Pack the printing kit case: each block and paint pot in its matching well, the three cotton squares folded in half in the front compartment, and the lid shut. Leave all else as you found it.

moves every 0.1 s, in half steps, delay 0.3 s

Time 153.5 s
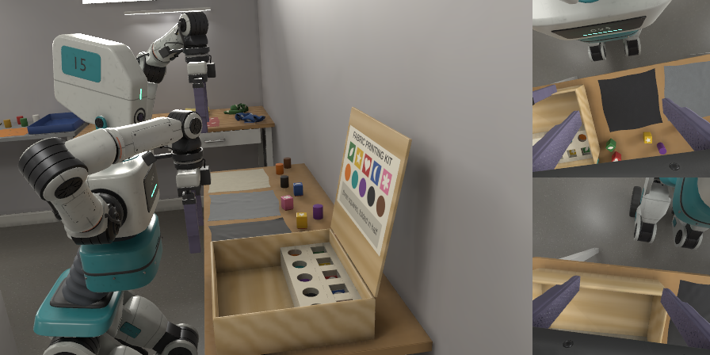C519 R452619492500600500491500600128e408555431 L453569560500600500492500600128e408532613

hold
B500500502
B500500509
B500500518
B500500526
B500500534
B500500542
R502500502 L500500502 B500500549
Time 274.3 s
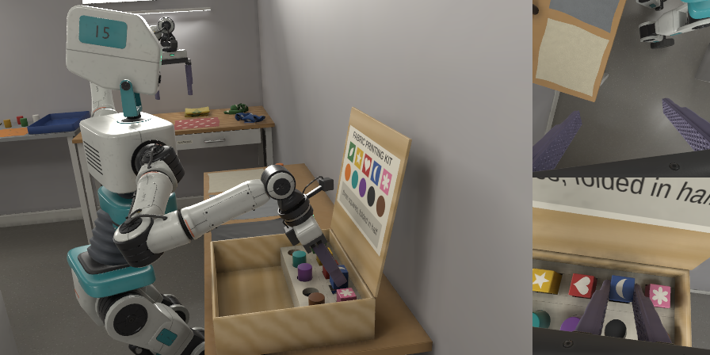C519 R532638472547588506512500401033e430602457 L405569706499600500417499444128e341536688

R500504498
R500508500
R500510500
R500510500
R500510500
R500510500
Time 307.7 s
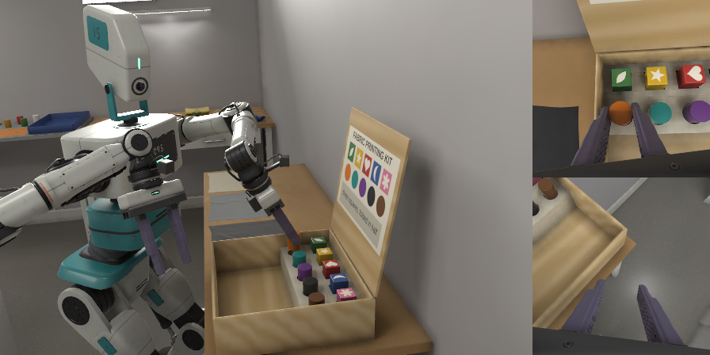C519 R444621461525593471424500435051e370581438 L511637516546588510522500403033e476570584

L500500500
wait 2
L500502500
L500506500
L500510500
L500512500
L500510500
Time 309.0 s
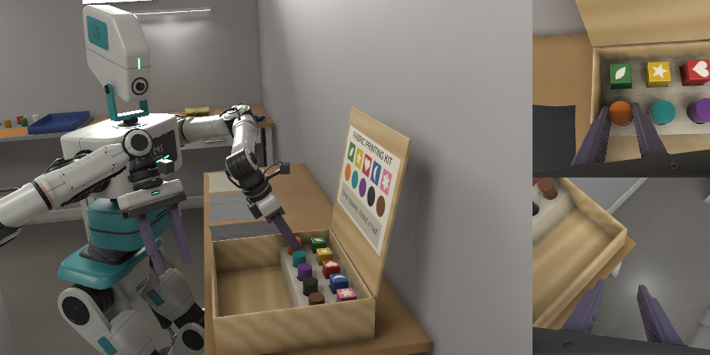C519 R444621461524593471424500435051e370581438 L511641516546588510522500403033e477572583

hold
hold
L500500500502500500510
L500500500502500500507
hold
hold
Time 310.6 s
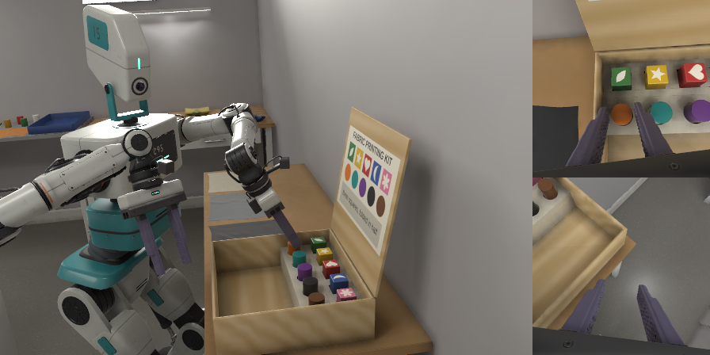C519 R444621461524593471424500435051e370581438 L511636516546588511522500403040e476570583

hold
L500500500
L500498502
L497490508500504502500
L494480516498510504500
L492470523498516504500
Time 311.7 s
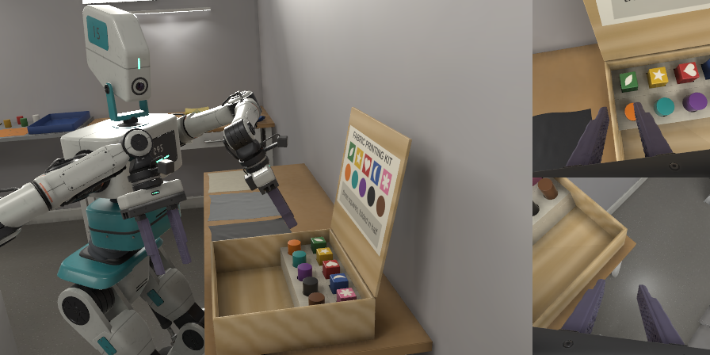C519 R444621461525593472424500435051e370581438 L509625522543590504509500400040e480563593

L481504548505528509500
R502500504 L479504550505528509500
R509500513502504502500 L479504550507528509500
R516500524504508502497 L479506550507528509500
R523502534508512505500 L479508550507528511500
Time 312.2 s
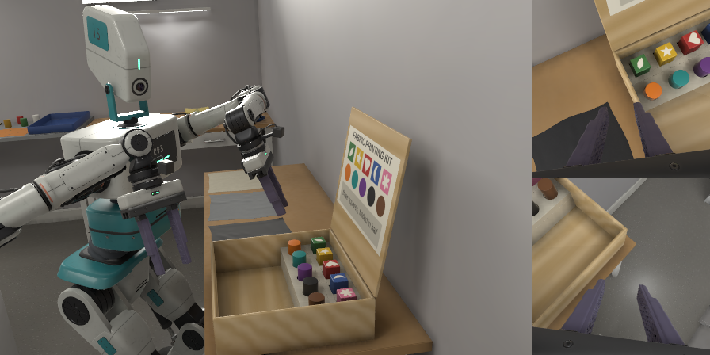C519 R444621461525593472424500435051e370581438 L503623535537593496481503402040e486561611

R530502543508516505500 L479506552505528511500
R535502554509518507500 L477508552505528509500
R538502564511520507494e581470518 L477508552507528509500
R539502568513522507500e576452528 L477508552507528509500
R541500572512522505500e575460532 L475510552505530509500
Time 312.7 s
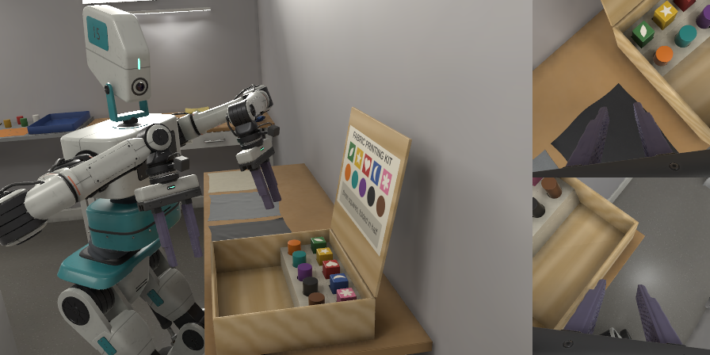C519 R450621470518595474417500444048e382578439 L497624549527596492455505411040e489563627

R539500574512518505500e573476534 L475512552505530509500
R539502576512514503500 L477512552507528509500
R537500576510514501500 L477512550507528507500
R535502576508512501500 L475512550505528509500
R534504578508512503500 L475514550505528509500
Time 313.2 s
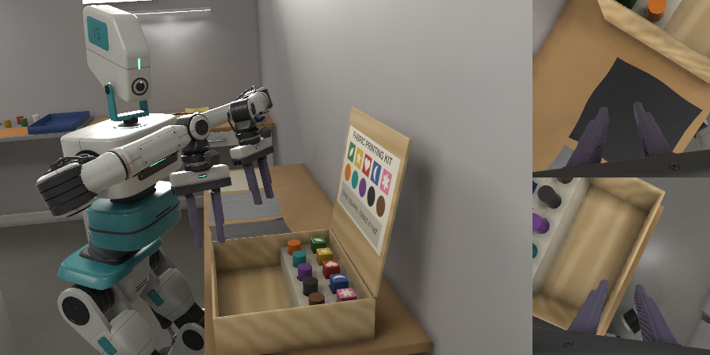C519 R461622490507598483408500460042e404569446 L491627563517598491431505428040e489567643

R534504578510512503500 L475516550505528509500
R532506578510512501500 L475518550505528509500
R530508577510512501500 L475518548507528509500
R530508577510512501500 L475520548507530507500
R530510577510514501500 L475528548507530507500
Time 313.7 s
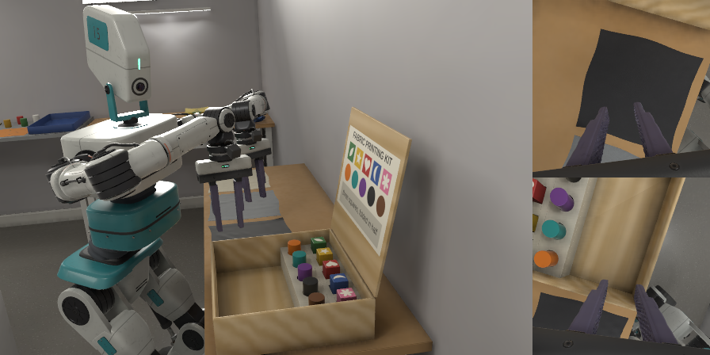C519 R471623511503599490404500472042e422567458 L484631577508599492414503449040e487572656

R526516579510514501500 L475544548506528505500e482516536
R523528573508512503500 L475560544506526503500e485522533
R518548558 L480570534506522501500
R514564544502502498500 L488572521506518503500
R509574531 L495564510504510502500
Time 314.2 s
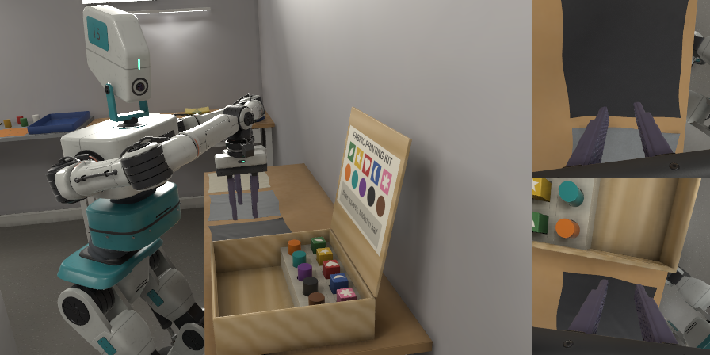C519 R479627535500600499401499486042e437569474 L476642592501600497403500478040e482578668

R506576523 L498552502
R503574514 L500540500
R501570506 L500526500
R500560500 L500512500
R500548500
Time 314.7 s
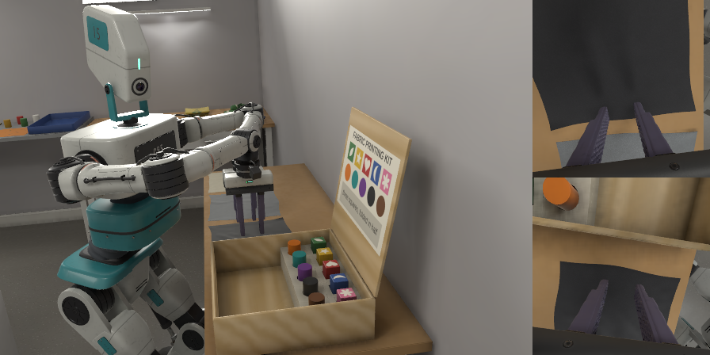C519 R482647543500600500401500487042e442578480 L474658595499600500401500486040e482586669

R500536500
R500526500
hold
R500502500
hold
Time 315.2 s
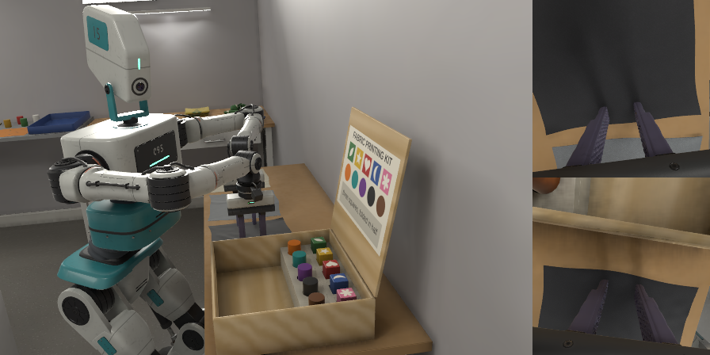C519 R482659544500600500401500487042e443584480 L474660595500600500401500486040e482587669

hold
R500502500 L500502500
R500506500 L500506500
R500508500 L500510500
R500506500500500500497
R500506500500500500496 L500504500
R500506500500500502509
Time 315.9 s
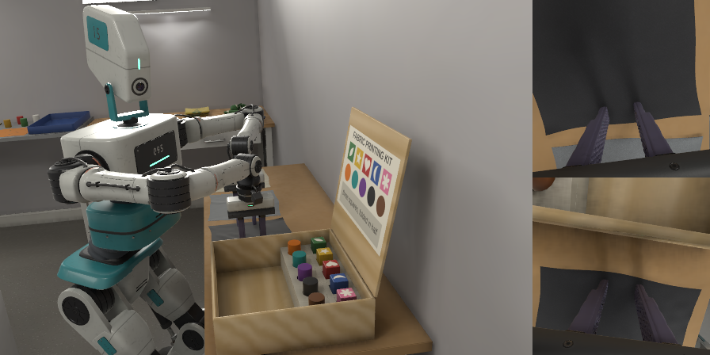C519 R482660544500600500401500487042e443585480 L474660595500600500401500486040e482587669

R500506500500500500490 L500504500500500500490
R500506500500500500490 L500506500500500500490
R500506500500500500490 L500506500500500500490
R500506500500500500490 L500504500
R500506500502500500490
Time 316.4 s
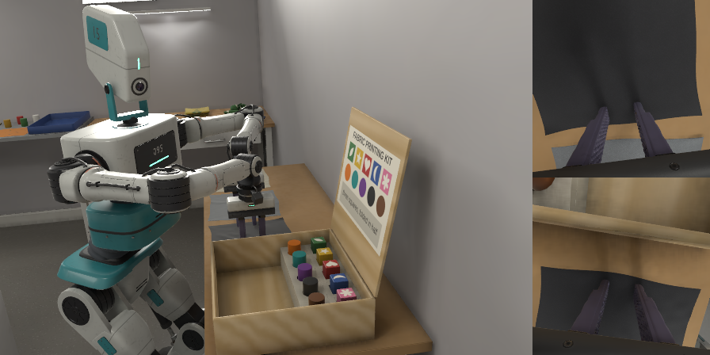C519 R482660544500600500401500487040e443585480 L474660595500600500401500486040e482587669

R500506500502500500490 L500504500500502500490
R500508500500500500490 L500506500500502500490
L500506500500500500490
R502506498500500500490 L502504500500500502490
R502506498500500500490 L500506500500500502490
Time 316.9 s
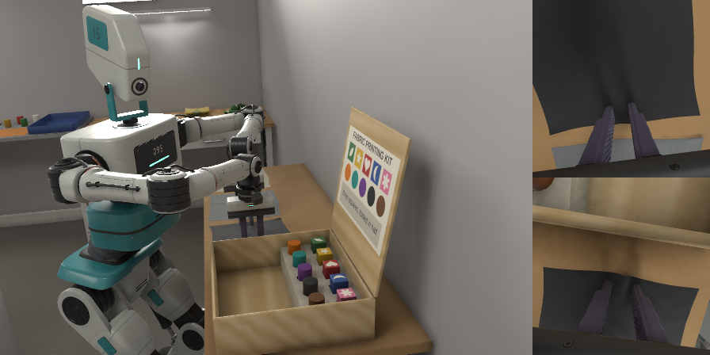C519 R482660544500600500401500487030e443585480 L474660595500600500401500486021e482587669

R502506498500500500490 L500506500500500500494
R502506500500500500492 L500506500500500500494
R500506500500500500494 L500506500500500500494
R500506500500500500494
R500506498500500500495
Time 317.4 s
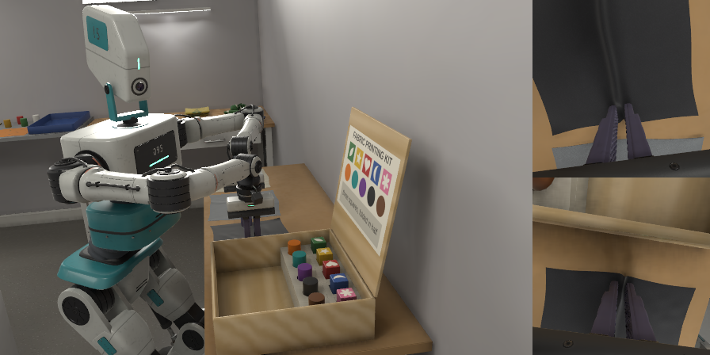C519 R482660544500600500401500487012e443585480 L475660595500600500401500486012e482587669

hold
hold
R502508498
hold
hold
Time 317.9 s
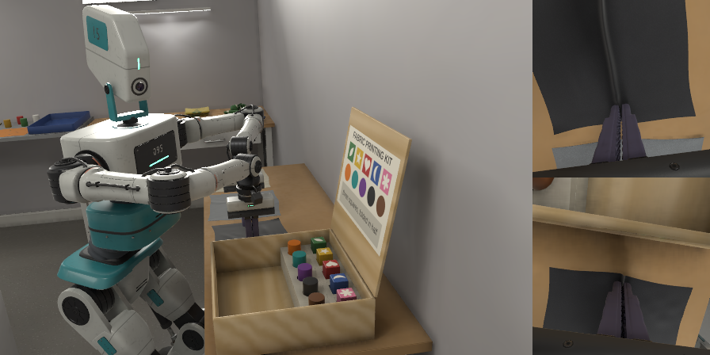C519 R482660544500600500401500487002e443585480 L474660595501600500401501486004e482587669

hold
R500506498
L500508500
hold
L500506502
R502508500
hold
hold
L500508500
R500506498
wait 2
L500506502
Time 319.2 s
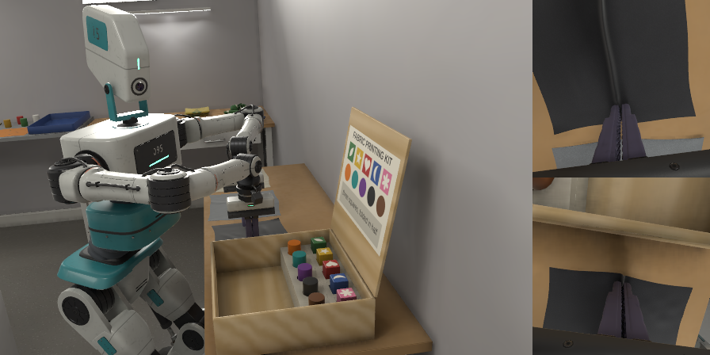C519 R482660544500600500401500487002e443585480 L474660595501600500401501486004e482587669

hold
hold
hold
R502508498 L500508500
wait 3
R500506498 L500506502
hold
hold
L500508500
hold
hold
R502508500 L500506502
hold
hold
R500506498 L500508500
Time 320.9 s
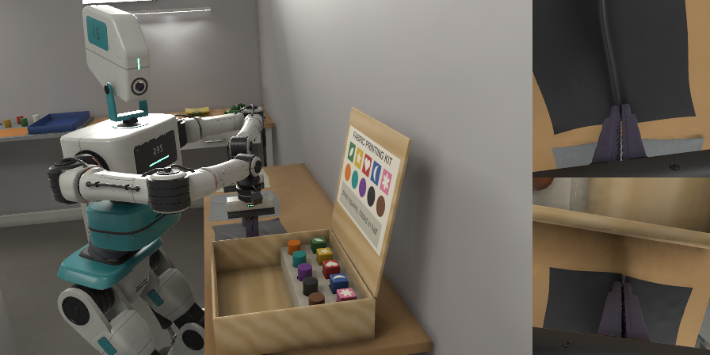C519 R482660544500600500401500487002e443585480 L474660595501600500401501486004e482587669

hold
hold
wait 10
R502494498 L500496500
R502484498 L500484502
R500476500 L500476502500500500495
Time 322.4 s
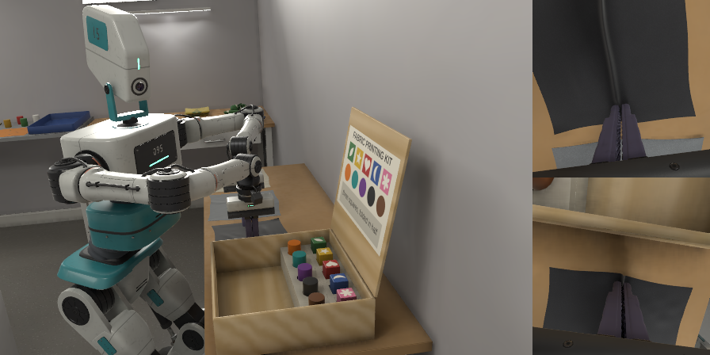C519 R482660544500600500401500487002e443585480 L474660595501600500401501486004e482587669

R498472500 L500474500
R500474500 L500474498
R500476500 L500476500
R500486500 L500486500
R500496500
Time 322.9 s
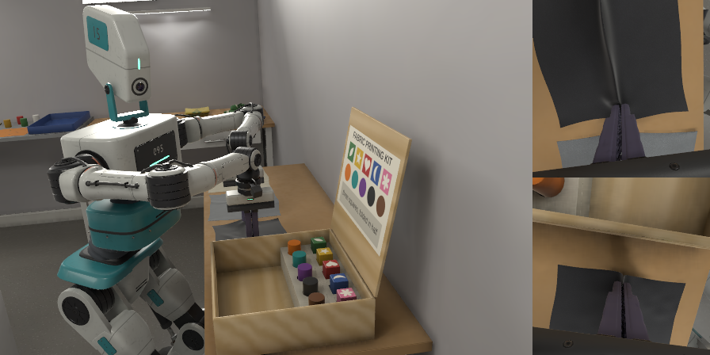C519 R482654543500600500401500487002e442582480 L474654595500600500401500486002e482585669

hold
hold
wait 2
R500492500 L500490500
R500480500 L500480500
R500470500 L500472502
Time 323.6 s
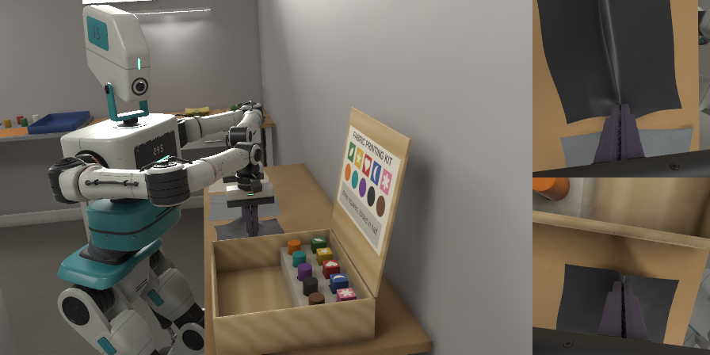C519 R482652543500600500401500487002e442581480 L474652595500600500401500486002e482584669

R500466498 L500466502
R500458498 L500458500
R500454500 L500454500
R500446500 L500446500
R500440500 L500440500500500502500e496468498
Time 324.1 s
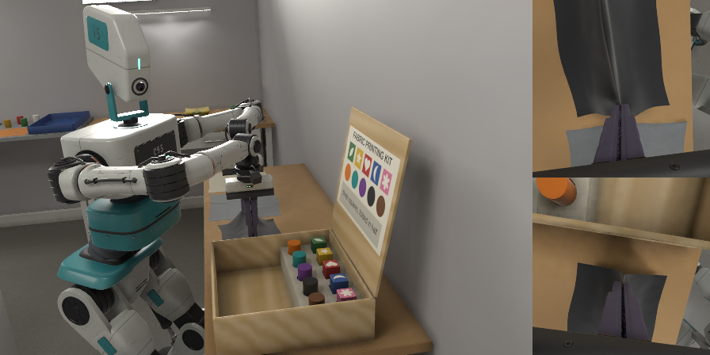C519 R482644543500600500401500486002e442577480 L474644595500600500401500486002e481581669

R500436498 L500438500
R500436500 L500436500
R500436500 L500434500
R500432496 L500432496
R501428488e487458505 L499428488
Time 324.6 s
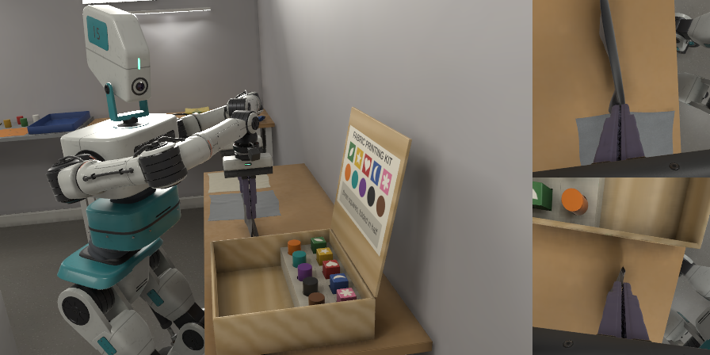C519 R482629543500600500401500487002e441570480 L475629595500600500401500486002e481575669

R500426478e478446500 L500426480
R501432472e476454496 L501434472e501454466
R501446466e477462492 L501448468e495448467
R502470464e475470485 L502468464e499460468
R502488460e478482480 L502486462
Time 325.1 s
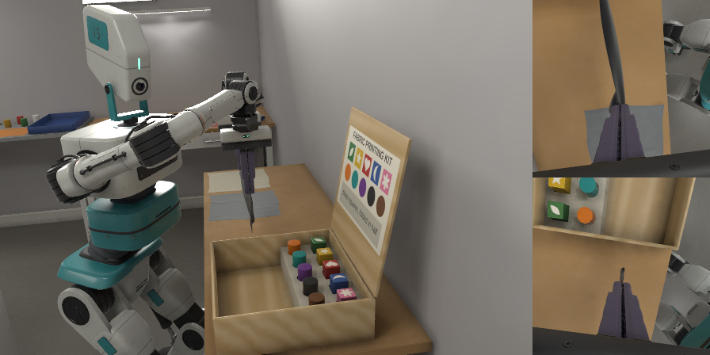C519 R482608539500600500401500486002e436557482 L475608591500600500401500486002e481563662

R501496454 L500496456
R501498448 L501498448
R500500440 L502498442
R500500436 L502500438
R501498432 L503500432
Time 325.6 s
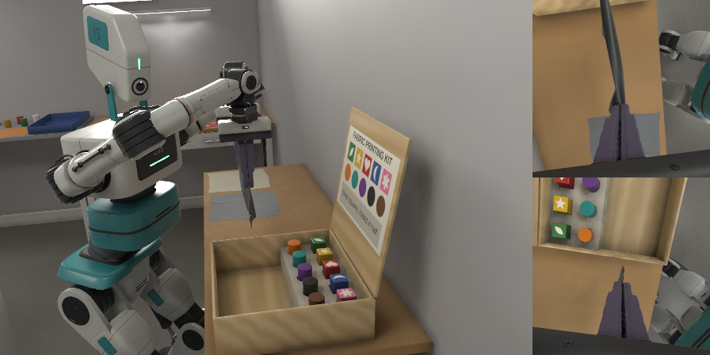C519 R482603527500600500401500486002e430553475 L475603579500600500401500486002e483556651

R501498428 L503498428
R502498424e467496469 L501498426498502500500
R500500422e465492470 L502500424
R502498424498502500500e471500473 L504500424
R504498422e476508475 L504500424
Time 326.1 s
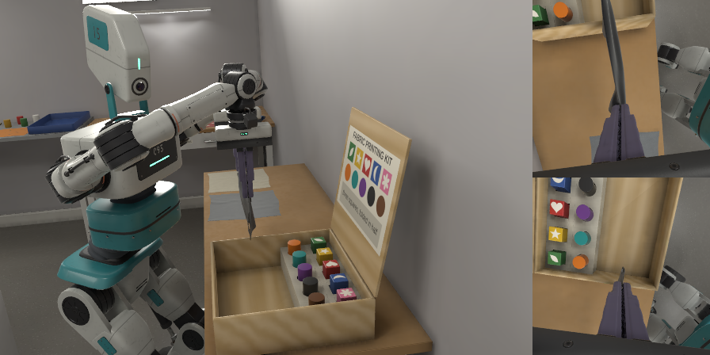C519 R482603510500600500401500486002e425555467 L475602562499600500401499486002e485553636

R504500422e478508478 L506500424
R504502424 L505500426
R505500428 L505500428
R505500432 L507500432
R507502434 L508502437
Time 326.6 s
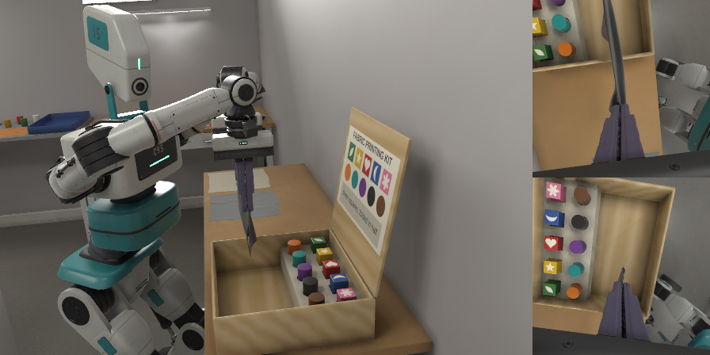C519 R483602487500600500401500487002e416556459 L476602538499600500401499487002e482552612

R506504440 L508504441
R507506446 L507506448
R507506454 L507506454
R506504460 L508504463
R505504466 L507504469
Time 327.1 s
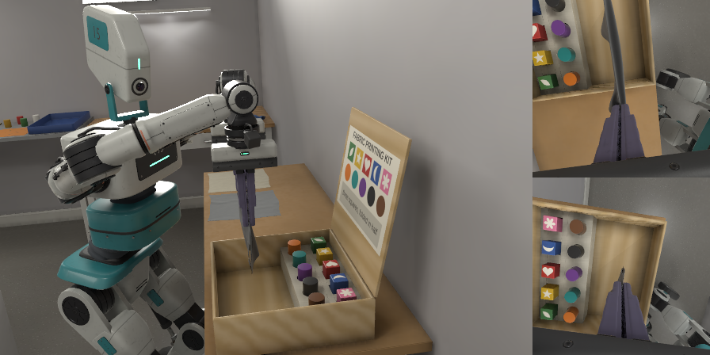C519 R484603471500600500401500487002e414558456 L478603523499600500401499487002e477553597

R505504474 L504504476
R504502480 L504502482
R501500488 L503500490
R500500496
hold
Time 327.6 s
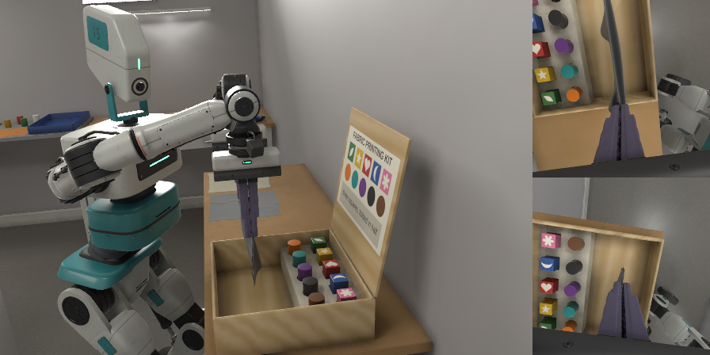C519 R486604462500600500401500487002e414560456 L479604513499600500401499487002e472555587

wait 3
R504508498 L504508498
R509516495 L508516497
R511522491 L511522493
R513526491 L515526491
R517528492 L517528492
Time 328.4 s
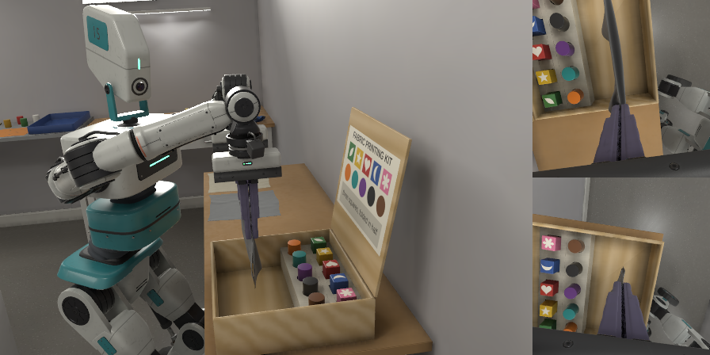C519 R486605461500600500401500487002e415560455 L480605512500600499401500487002e471555585

R519530494 L517528494
R519530496 L517530496
R519528496 L518530498
R521526496 L522528498
R524526498 L526526501
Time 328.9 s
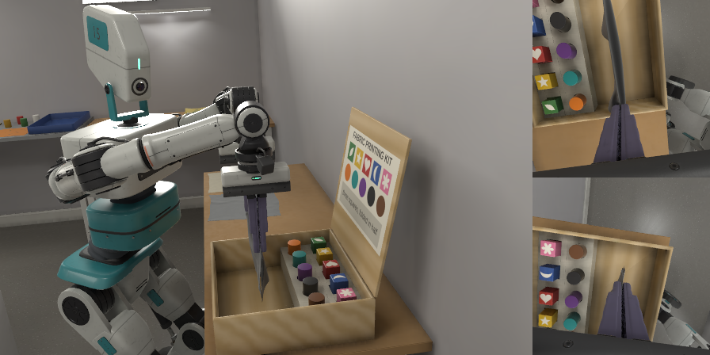C519 R491613459500600500401500487002e418564456 L484613510499600500401499487002e472560583

R528526501 L526526501
R528526501 L528526501
R526526501 L526526501
R524526500 L522526502
R516528500 L516528502
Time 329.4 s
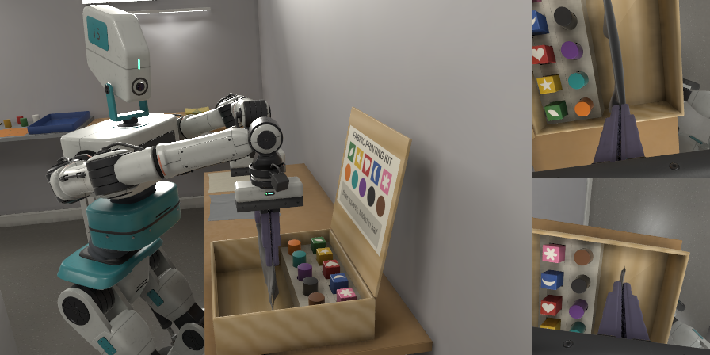C519 R497620458500600500401500487002e424567460 L491620510499600500401499487002e473565582

R508530499 L510530501
R500530498 L502530500
R492528497 L492528499
R480524496 L478524498
R470518497 L470518497
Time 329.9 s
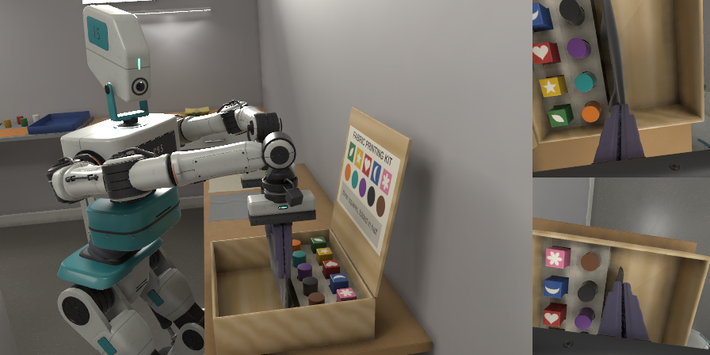C519 R502628458500600500401500487002e427571461 L495628510499600500401499487002e475569582

R468516497 L468516497
R470518495 L470520497
R472522495 L472522497
R472524495 L474522497
R474524495 L476524498
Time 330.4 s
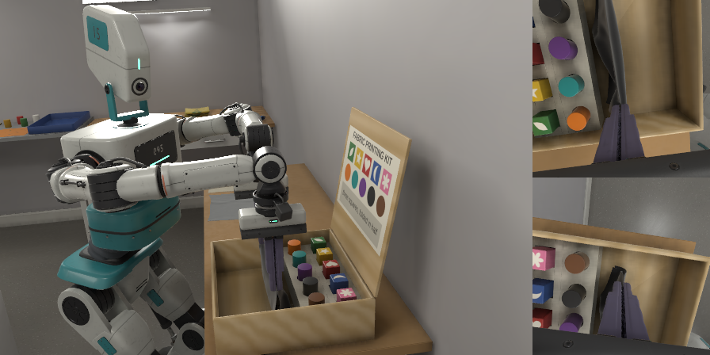C519 R496634458500600499401500487002e421573456 L489634509500600499401500487002e476571584

R476524498 L476526498
R476524498 L476526498
R476524496 L476524498
R476526496 L476524498
R478526498 L476526498
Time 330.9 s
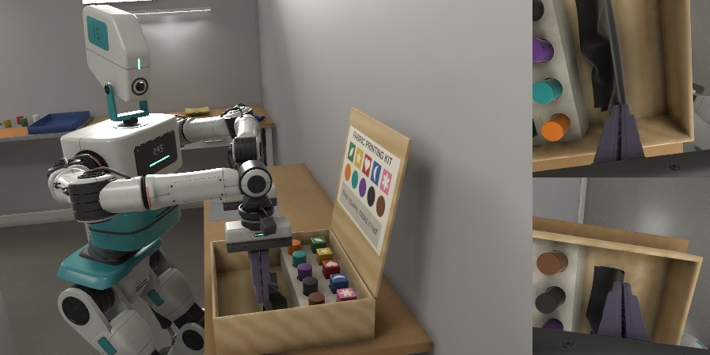C519 R488641457500600499401500487002e412576449 L482641508500600500401500487002e477573584

R478526496 L476528498
R478528496e481504490 L478528498e497504494
R478528498 L478526496
R478526498 L478526498
R478526496 L480526498
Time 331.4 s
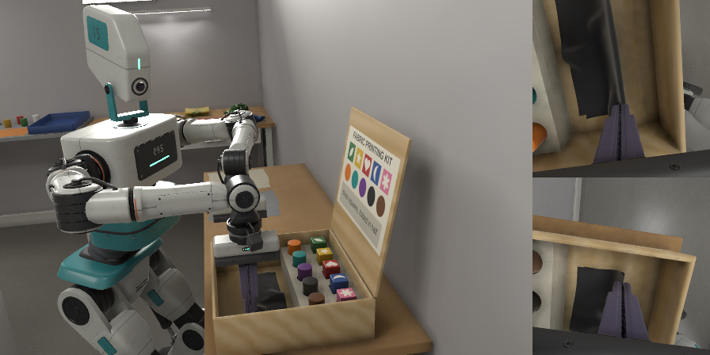C519 R482647456500600499401500487002e408579446 L476648508500600499401499487002e477576583

R482524496 L482524498
R486518499 L484520498
R488514499 L490514499
R494508499 L494508499
hold
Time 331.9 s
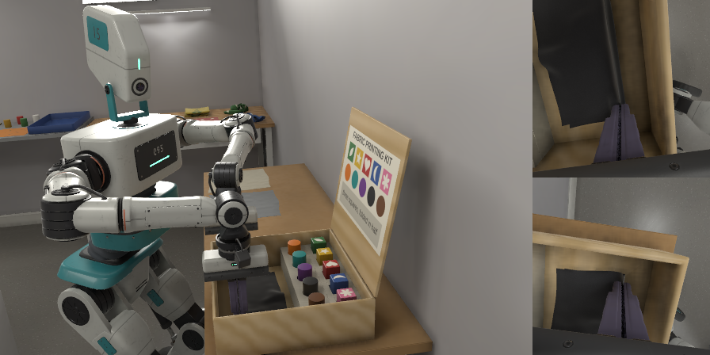C519 R477655455500600500401500487002e403581444 L470655507499600499401499487002e476578581

hold
hold
R500498500 L500500502
R500496498502500500517 L500498502502502500517
R500496498
L500498500500500500500
